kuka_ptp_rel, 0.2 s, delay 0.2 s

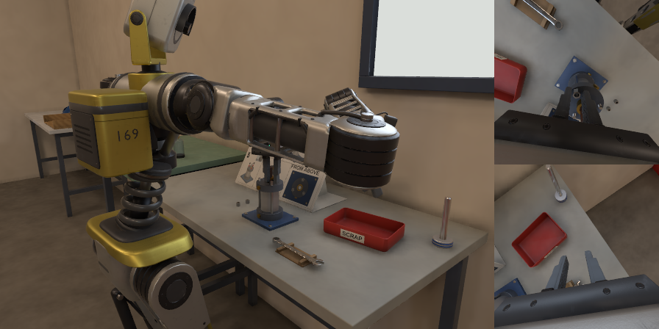R joints -12 82 13 135 -117 87 68, 362 -375 199, 37 -18 -91, -44 -90 0, 32. L joints 83 7 -91 95 -97 89 -76, 379 -47 145, 0 0 -100, -29 96 0, 20. Torso joints 465. Base. Camera -364 -765 473, 64 72 -26, 74 -67 -2

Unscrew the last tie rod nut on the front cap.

L: GRIP(0.2)
